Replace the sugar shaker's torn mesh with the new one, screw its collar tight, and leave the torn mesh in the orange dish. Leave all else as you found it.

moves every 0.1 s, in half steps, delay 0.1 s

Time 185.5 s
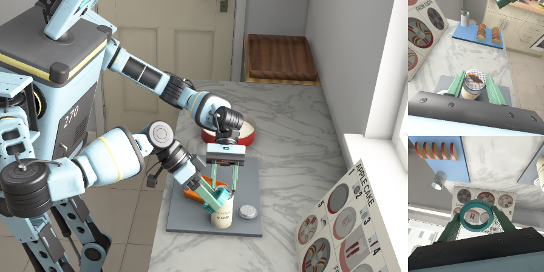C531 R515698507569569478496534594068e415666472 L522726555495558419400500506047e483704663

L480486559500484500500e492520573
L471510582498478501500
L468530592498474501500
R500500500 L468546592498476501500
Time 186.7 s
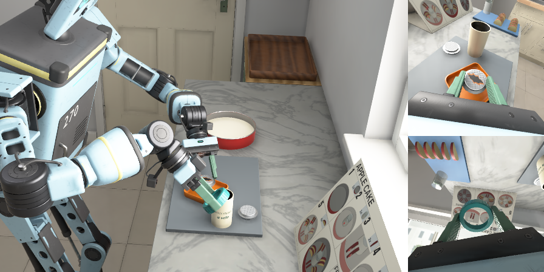C531 R515698507569568478496534594068e415665473 L510742588521558421403500475047e468718701

hold
hold
L500500500500498500500
hold
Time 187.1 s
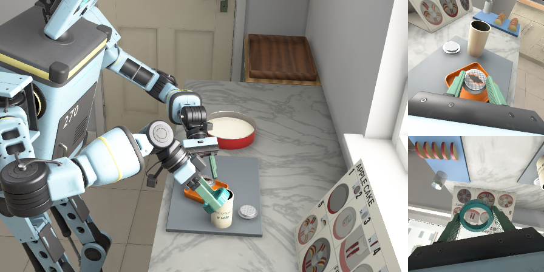C531 R515698507569568478496534594068e415665473 L511742589521558421403500474047e468718701

hold
L503518501
L504538502
L502540503
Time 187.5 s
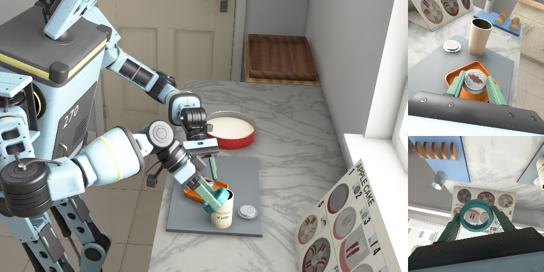C531 R515698507569568478496534594068e415665473 L511745589521558422403500474047e467719701

L501532502
L500520500
L500508500500500500517
hold
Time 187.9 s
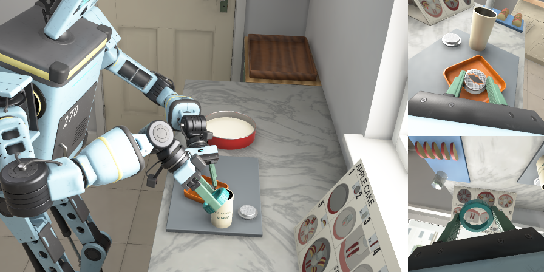C531 R515698507569568478496534594068e415665473 L511751589522558421403500474047e465721701

hold
hold
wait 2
L503482498
L510466493500500500516
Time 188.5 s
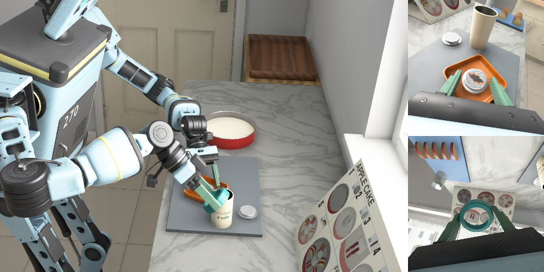C531 R515698507569568478496534594068e415665473 L511751589521558422404500474064e465721701

L536466475500498500500
L566476455501496502500
L590482440500496500500
L596490435500494500500
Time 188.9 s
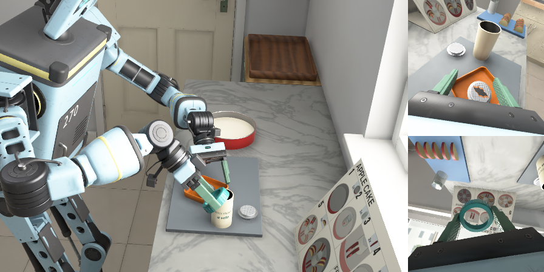C531 R515698507569568478496534594068e415665473 L519745584522558422404500472080e471718694

L589494442502494499500
L576494451501494497500
L554498466
L533500478500498500500
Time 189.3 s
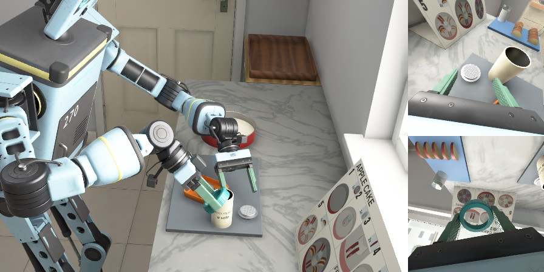C531 R515698507569569478496534594068e415665473 L538743571525559423405500469080e478713675

L518500490500498500500
hold
hold
L500500500
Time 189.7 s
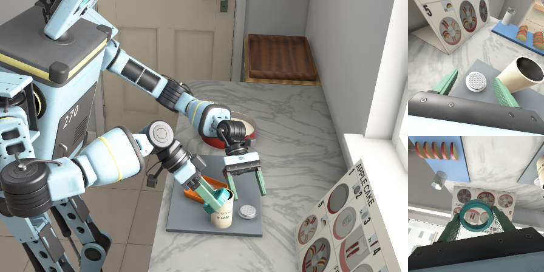C531 R515698507569568478496534594068e415665473 L543743568526558423405500468080e480711669

hold
hold
L498508494
L497520488
L497530485
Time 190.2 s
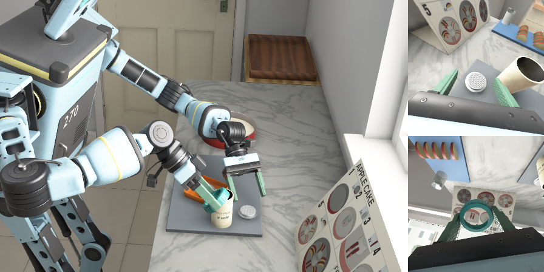C531 R515698507569568478496534594068e415665473 L543745567526558423405500468080e480711669

L499534484
L498530487
L500520493
L501510497
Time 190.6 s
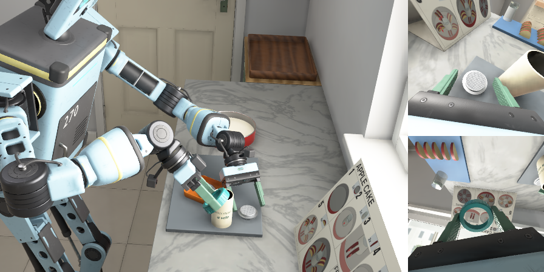C531 R515698507569569478496534594068e415665473 L542751564526558423405500468080e478713665

hold
hold
L500500500500500500463
hold
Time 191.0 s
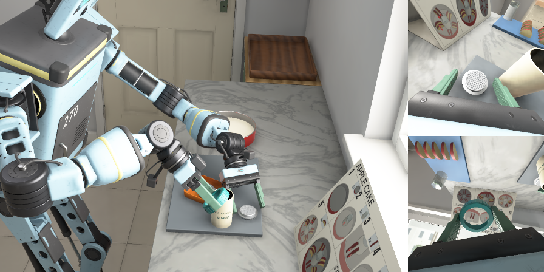C531 R515698507569568478496534594068e415665473 L542752564526558423405500468080e478713664

hold
hold
hold
hold
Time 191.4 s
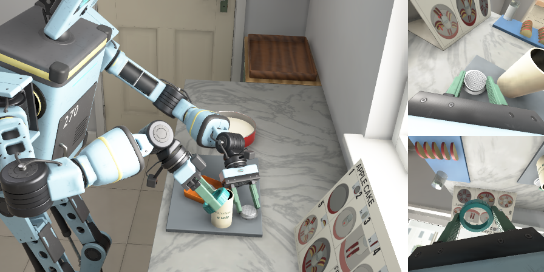C531 R515698507569568478496534594068e415665473 L542752564526558423405500468047e478713664

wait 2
L500480500
L500456500
L497428502
L488410503500504500500
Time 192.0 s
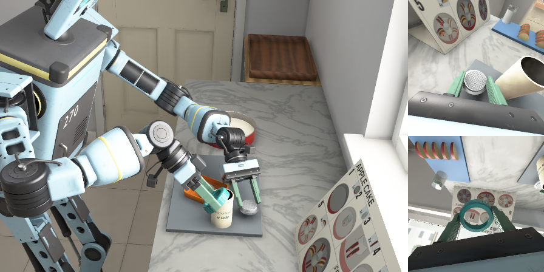C531 R515698507569568478496534594068e415665473 L542745564526558423405500468047e479712665

L462402511500514500500
L433410519500524500500
L419434526500530500500
L417458527501532502500
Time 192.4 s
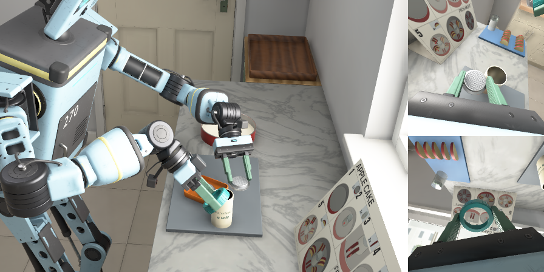C531 R515698507569568478496534594068e415665473 L532725567517558421402501479047e483706673

L440488519501524502500
L470510508500512500500
L488514503
L496506501498502501500
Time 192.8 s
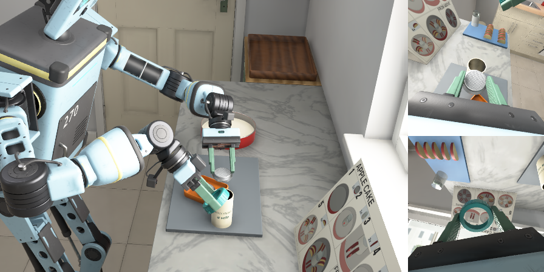C531 R515698507569569478496534594068e415665473 L522723570506559419400500493047e482706680

L500500500
hold
hold
L502500489507500500500
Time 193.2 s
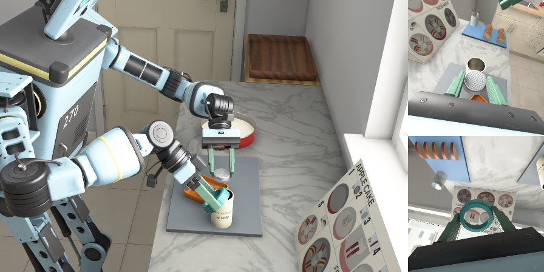C531 R515698507569568478496534594068e415665473 L521723570505558419400500494047e482707680

L502500477517500500500
L503500464527500501500
L501502456533498502500
L504500452534498501500
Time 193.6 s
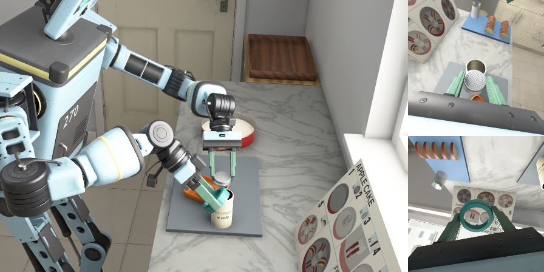C531 R515698507569568478496534594068e415665473 L522723564504569428400500494047e485702673

L504500456532500500500
L503504464522500500500
L501510473512500499500
L500512483
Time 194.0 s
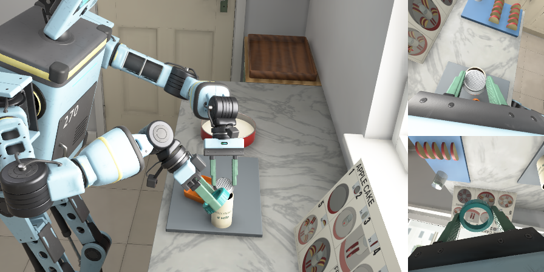C531 R515698507569569478496534594068e415665473 L522724555503582443400500494047e488692655

L501510487
L502508489497500499500
L500506490493500500500
L499506496486500500500
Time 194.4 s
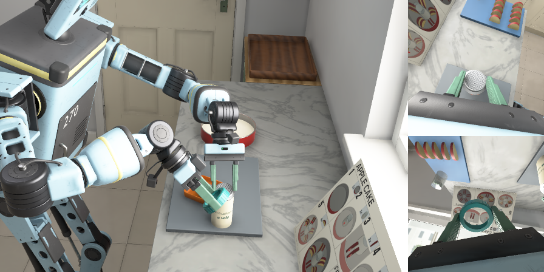C531 R515698507569569478496534594068e415665473 L523726552503582443400500494047e487691651

L500506500477500498500
L499504503473500499500
L499504506473500499500
L501504504474500498500
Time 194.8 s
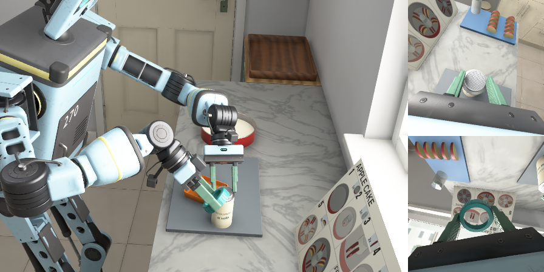C531 R515698507569569478496534594068e415665473 L523727553504571430400500494047e485698657

L499504503476500500500
L499504503483500500500
L501506504490500500500
L499506503494500499500
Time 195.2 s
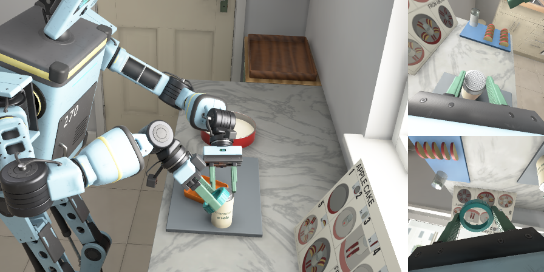C531 R515698507569568478496534594068e415665473 L523728554505560420400500494047e483705663

L501506502
L501506502
hold
L502506499
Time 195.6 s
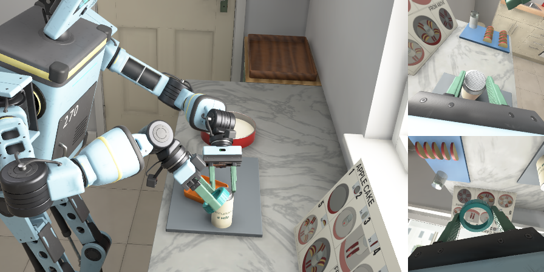C531 R515698507569568478496534594068e415665473 L522728554505558419400500494047e482707665

hold
R502502503 L502506499503500501539
R505508518503500508500
R507518539506500520500
R511528567510500532500
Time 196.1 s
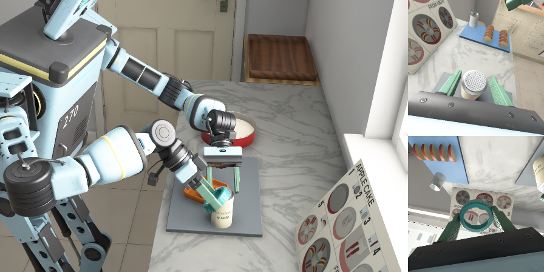C531 R515699510566572479495532594068e417665473 L523729554505559419400500494071e482707665

R514538592514500542500 L500500500499500498500
R518544609516500549500 L500508500493504500500
R517548614516500552500 L501518497484508501500
R515548615517502551500 L501530494472512502500
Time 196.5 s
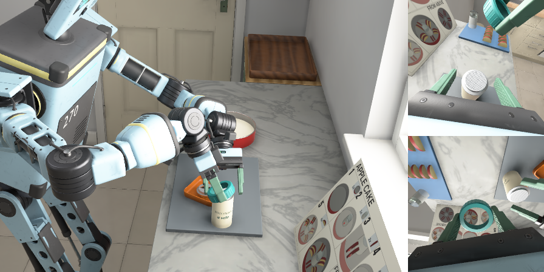C531 R518708531539591488486519597068e435664485 L523730554503555417400500496086e482708665

R513546609516502549500 L500540493465514502500
R512548593514500542500 L500542493462514501500
R510548568510500529500 L499538496464514500500
R505544535506500516500 L501528497474512501500
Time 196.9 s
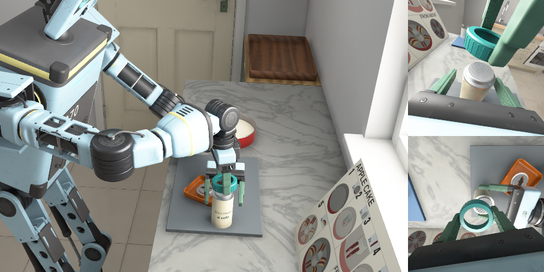C531 R521719553504600498482503598068e454668508 L522739553494532406400499506086e475717661

R502534511 L499516498483508500500
R500520500 L499506498
R499508498500500500500 L497506499497500499462
hold
